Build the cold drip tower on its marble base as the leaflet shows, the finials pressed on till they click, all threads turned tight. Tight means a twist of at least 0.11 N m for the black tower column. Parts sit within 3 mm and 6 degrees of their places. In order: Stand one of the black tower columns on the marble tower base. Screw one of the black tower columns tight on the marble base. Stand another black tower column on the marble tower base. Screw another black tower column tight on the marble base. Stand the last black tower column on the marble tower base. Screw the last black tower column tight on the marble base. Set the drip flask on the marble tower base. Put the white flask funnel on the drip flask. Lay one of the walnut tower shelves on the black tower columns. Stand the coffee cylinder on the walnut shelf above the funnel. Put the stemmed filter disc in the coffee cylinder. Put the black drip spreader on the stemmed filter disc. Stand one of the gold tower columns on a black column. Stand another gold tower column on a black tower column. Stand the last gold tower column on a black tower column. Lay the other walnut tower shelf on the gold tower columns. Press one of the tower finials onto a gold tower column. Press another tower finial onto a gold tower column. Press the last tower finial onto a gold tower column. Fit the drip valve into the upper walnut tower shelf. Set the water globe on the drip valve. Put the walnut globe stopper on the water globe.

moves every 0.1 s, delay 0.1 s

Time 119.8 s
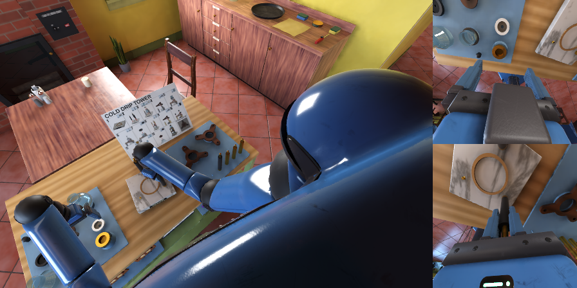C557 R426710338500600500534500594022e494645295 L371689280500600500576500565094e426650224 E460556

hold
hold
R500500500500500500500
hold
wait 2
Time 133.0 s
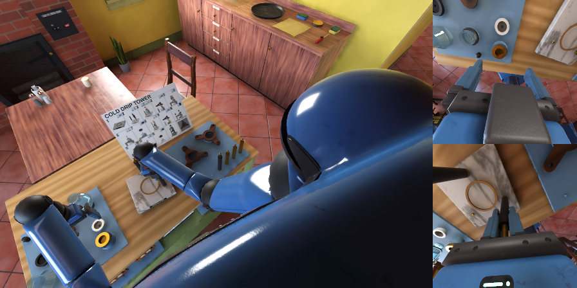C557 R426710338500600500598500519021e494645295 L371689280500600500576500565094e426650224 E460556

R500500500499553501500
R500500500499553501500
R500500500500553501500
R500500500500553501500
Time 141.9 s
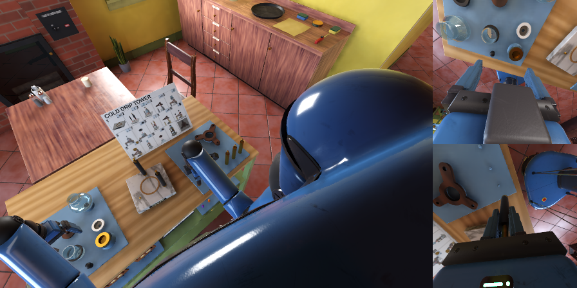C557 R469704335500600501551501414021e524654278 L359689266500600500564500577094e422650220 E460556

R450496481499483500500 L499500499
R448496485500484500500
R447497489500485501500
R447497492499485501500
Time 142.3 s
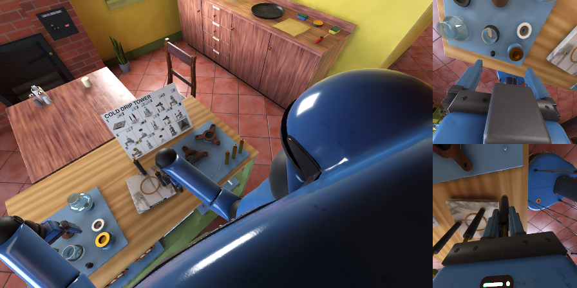C557 R447703326501600501572500430021e514653283 L359689266500600500564500577094e423650220 E460556

R447496494500485501500
R446496494500486501500
R446496495500486501500
R447496496500486500500
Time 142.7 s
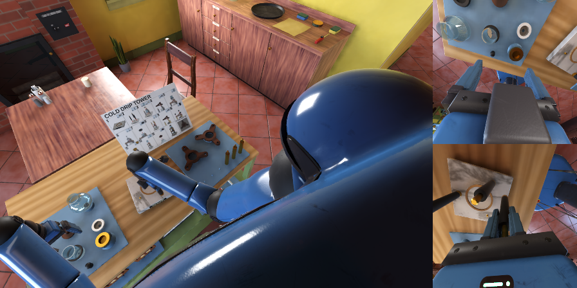C557 R423702322500600500586500449021e496648289 L359689266500600500564500577094e422650220 E460556

R451497496500488500500
R458499496500490501500
R473507498500493501500
R487513499500496501500
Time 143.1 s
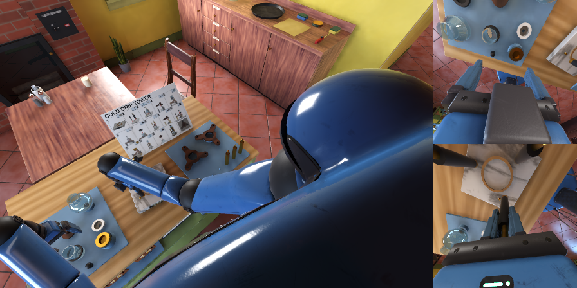C557 R401702320500600500594500467021e475635293 L360690266500600500564500577094e423650220 E460556

R496509500
hold
hold
hold
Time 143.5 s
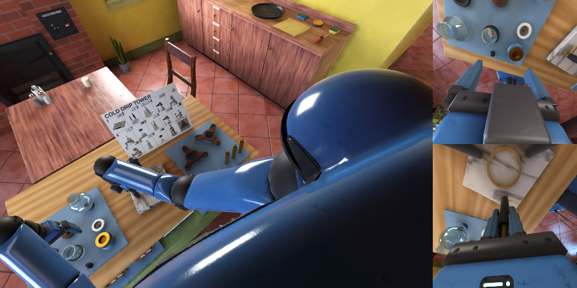C557 R399705320500600500595500469021e473634293 L359689266500600500564500577094e422650220 E460556

R500500500
R499502501
R499503501
R500503501
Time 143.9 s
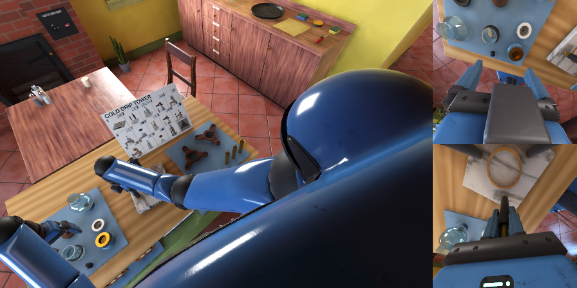C557 R398706320500600500595500469021e473634294 L359689266500600500564500577094e423650220 E460556

R501503500
R501503500
R501504500
R500504500
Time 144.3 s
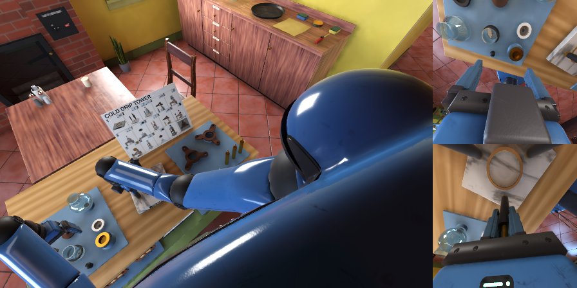C557 R399708320500600500595500469021e472633294 L359689266500600500564500577094e422650220 E460556

R500503500
R500503500
R500504500
R500503500
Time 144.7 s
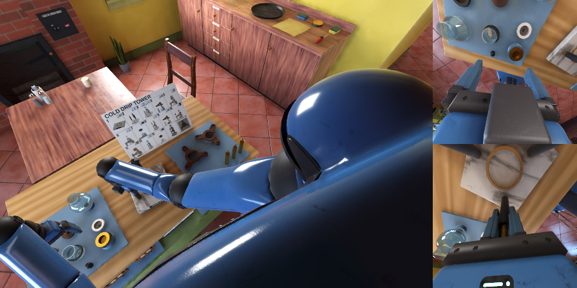C557 R398710320500600500595500469021e472633294 L359689266500600500564500577094e422650221 E460556

hold
hold
R500501501500523500500
R500501501500546500500
R500501501500553500500
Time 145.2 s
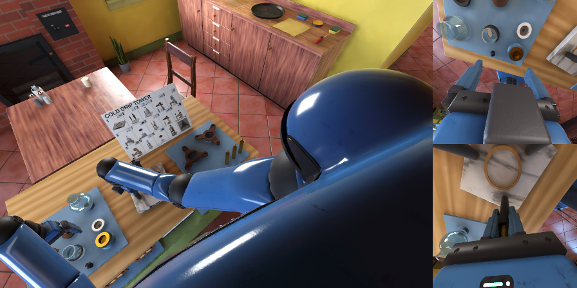C557 R398710320500600500590500456021e472633294 L359689266500600500564500577094e422650221 E460556

R500501501500553500500
R500501500500553500500
R500501500500554500500
R500501500499554500500
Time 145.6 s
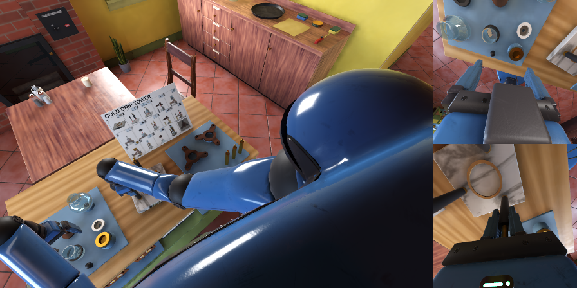C557 R398710320500600500520500402021e472633294 L359689266500600500564500577094e422650221 E460556

R500501500499554500500
R500501500500554500500
R500501500500554500500
R500501500499553500500
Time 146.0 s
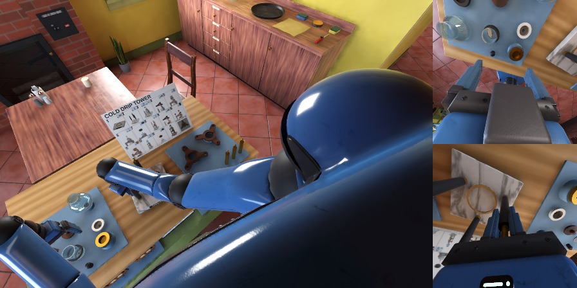C557 R398710320500600500450500413021e472633294 L359689266500600500564500577094e422650221 E460556

R500501500499553500500
R500501500499554500500
R500501500499554500500
R500501500500554500500
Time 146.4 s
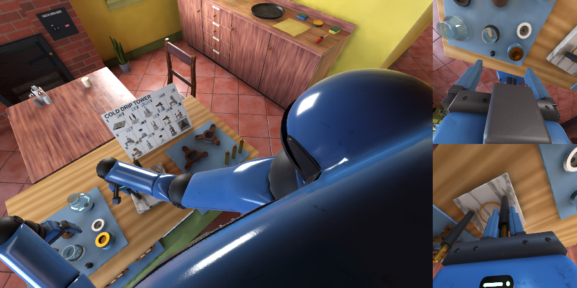C557 R398710320500600500401500487021e471633294 L359689266500600500564500577094e422650221 E460556

R500501500500554500500
R500501500499553501500
R500501500500553501500
R500501500500554500500
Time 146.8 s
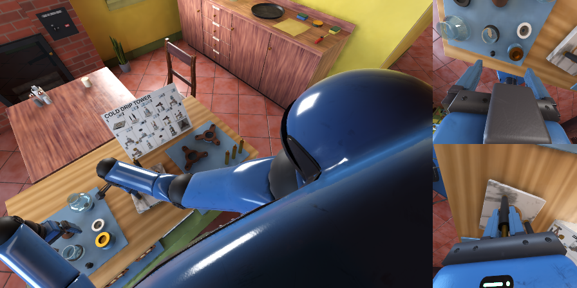C557 R398710320500600500423500564021e472633294 L359689266500600500564500577094e422650221 E460556

R500501500500554500500
R500501500500553500500
R500501500500550500500
R500501500500531500500
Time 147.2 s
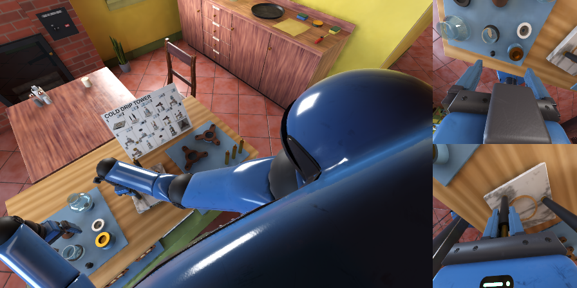C557 R398710320500600500494500600021e471633294 L359689266500600500564500577094e422650221 E460556

R500501500500510500500
hold
hold
R500500500
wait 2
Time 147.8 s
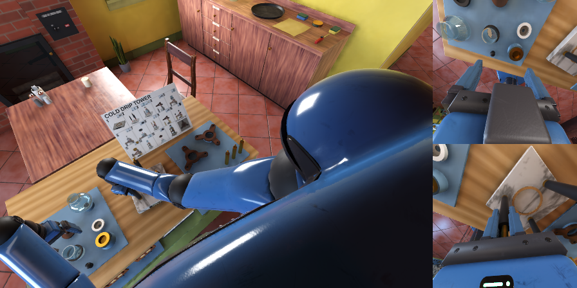C557 R399710320500600500512500599021e472633294 L359689266500600500564500577094e422650221 E460556

hold
R500500500500500500511
hold
hold
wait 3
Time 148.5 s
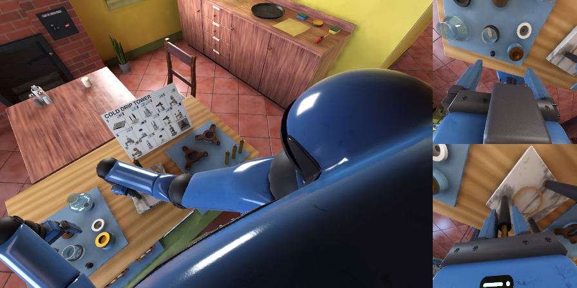C557 R399710320500600500512500599032e472633294 L359689266500600500564500577094e422650220 E460556

R500500500500491500500
R500500500500470500500
R500500500500453500500
R500500500500448500500
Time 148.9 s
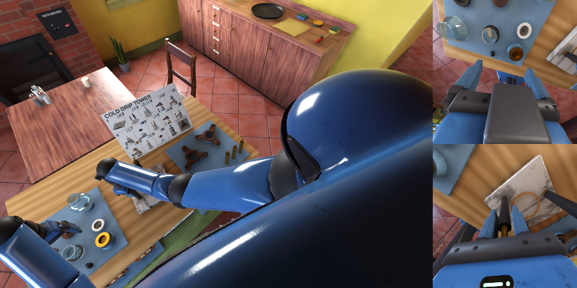C557 R398710320500600500481500598032e472632294 L359689266500600500564500577094e422650220 E460556

R500500500499446500500
R500500500499446500500
R500500500500446500500
R500500500500446500500
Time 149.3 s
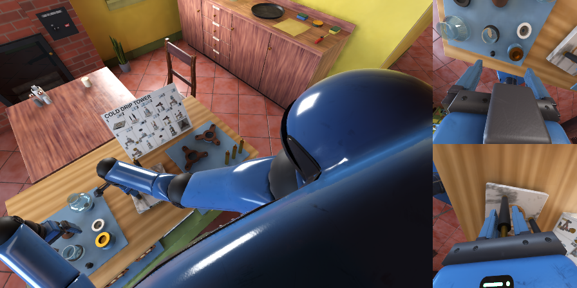C557 R398710320501600500410501543032e471632294 L359689266500600500564500577094e423650220 E460556

R500499500500446500500
R500499500500447500500
R501500499500447500500
R501500500499446500500
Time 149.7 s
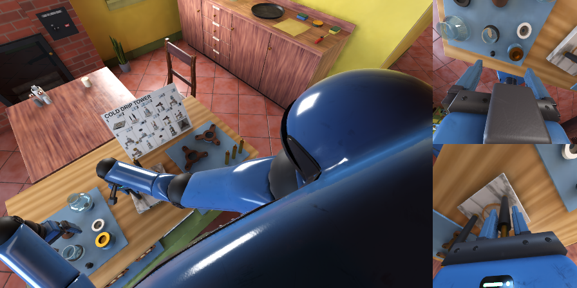C557 R398710320501600500404501472032e471632294 L359689266500600500564500577094e422650220 E460556

R500500500499446500500
R500499500500446500500
R500499500500446500500
R500500500500446500500
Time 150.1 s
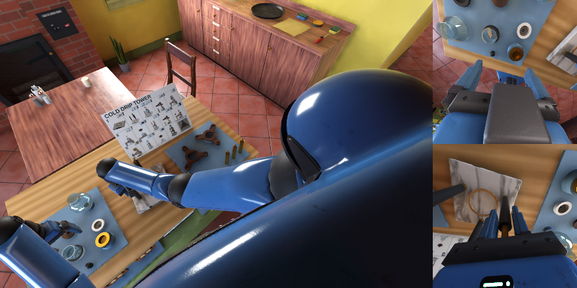C557 R398710320501600500466500406032e471632294 L359689266500600500564500577094e423650220 E460556

R500500500500446500500
R501500500500447500500
R500499500500447500500
R500500500500446500500
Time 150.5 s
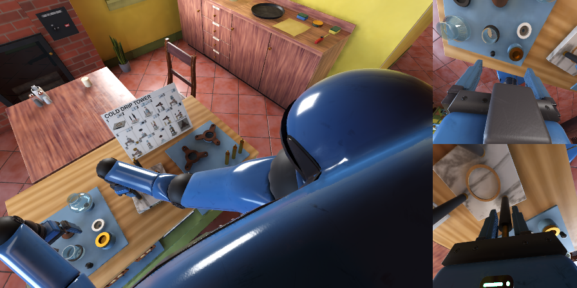C557 R398710320501600500546500411032e471632294 L359689266500600500564500577094e422650220 E460556

R500500500500446500500
R500500500500446500500
R500499500500446500500
R500499499500447500500
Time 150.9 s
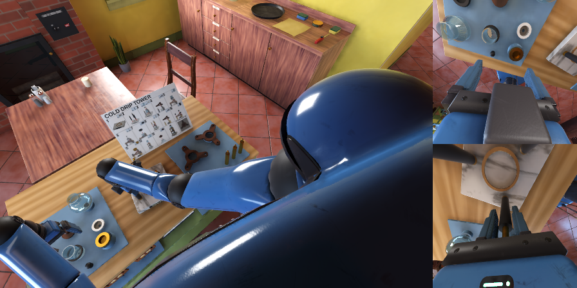C557 R398710320500600500597500475032e471632294 L359689266500600500564500577094e423650220 E460556

R501500499500447500500
R501500500500446500500
R500500500500446500500
R500500500500446500500
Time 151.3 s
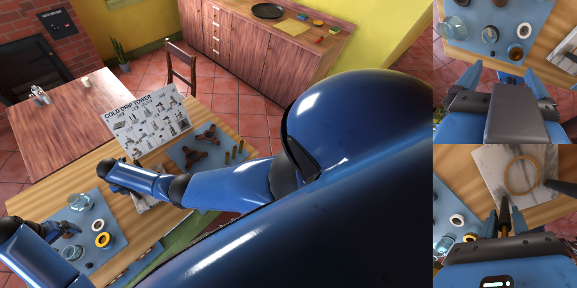C557 R398710320500600500589500546032e472633294 L359689266500600500564500577094e422650220 E460556

R500499500499455500500
R500499500499476500500
R500500500
hold
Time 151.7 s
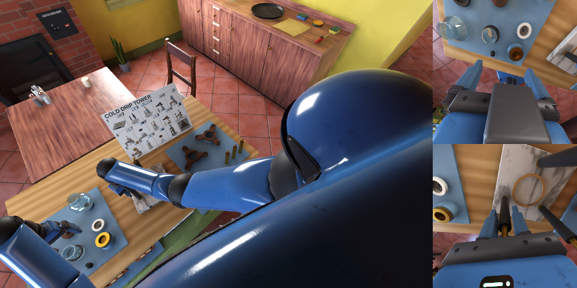C557 R398710320500600500554500584032e471632294 L359689266500600500564500577094e423650220 E460556

hold
R500499500500500500468
hold
hold
R500500500
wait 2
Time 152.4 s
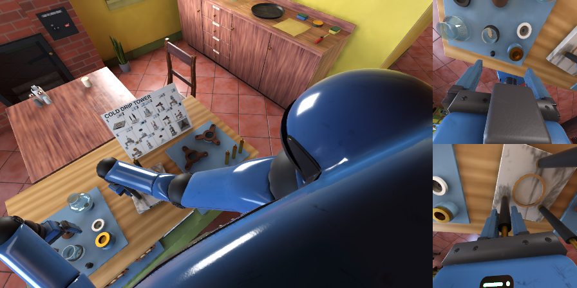C557 R398710320500600500554500584022e471632294 L359689266500600500564500577094e423650220 E460556

hold
hold
R500500500500509500500
R501500500501530500500
R501500500501547500500
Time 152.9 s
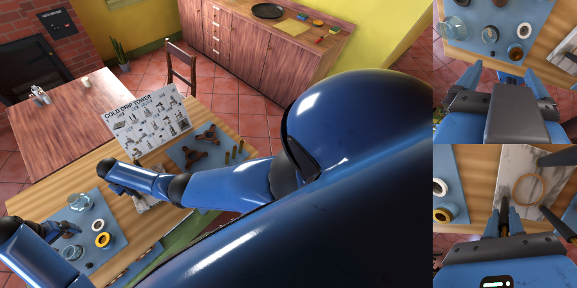C557 R398710320500600500564500577021e471632294 L359689266500600500564500577094e422650220 E460556

R500500500500553500500
R500500500500554500500
R500500500501554500500
R500500500501554499500
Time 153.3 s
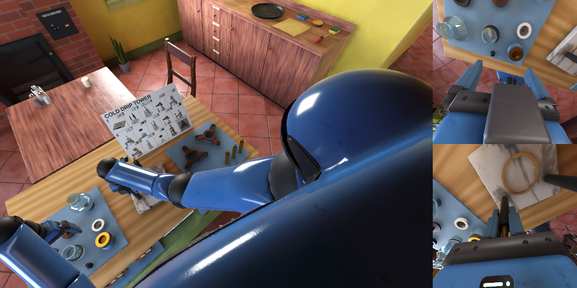C557 R398710320500600500599500517021e471632294 L359689266500600500564500577094e422650220 E460556

R500500500500554499500
R500500500500554499500
R500500500500554499500
R500500500500554499500
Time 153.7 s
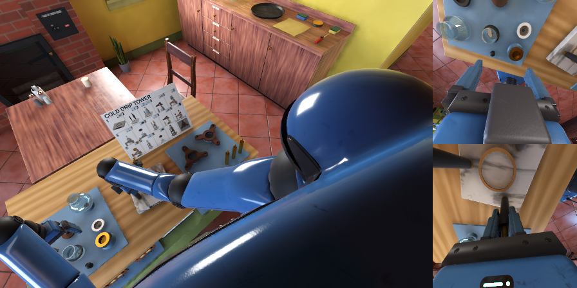C557 R398710320500600500579500438021e471632294 L359689266500600500564500577094e422650221 E460556

R500499500500554499500
R499499500500553499500
R499499500500553499500
R499499500500554499500
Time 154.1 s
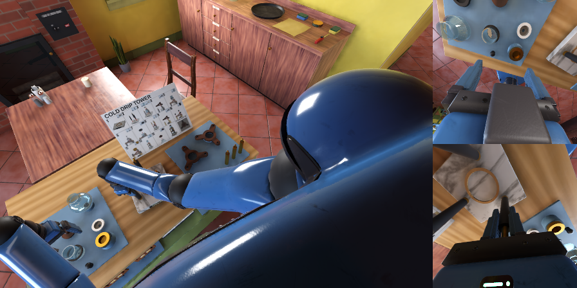C557 R399710320500600500497500400021e471633294 L359689266500600500564500577094e422650221 E460556

R499499500500554499500
R499499500499554500500
R499499501499554500500
R499499501500554500500
